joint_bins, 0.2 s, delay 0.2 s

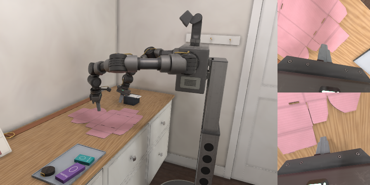R joints 87 23 -124 77 -42 -4 63, 638 -216 71, 26 11 -96, 96 -12 25, 0. L joints 91 25 -110 66 -66 19 -30, 619 239 158, -5 -20 -98, -29 94 -17, 0. Torso joints 875. Base. Camera -19 1547 708, 26 -92 -28, -96 -28 4

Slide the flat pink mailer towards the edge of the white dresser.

128 128 128 128 128 128 128 0 111 123 144 101 138 110 179 1 128 128 128 128
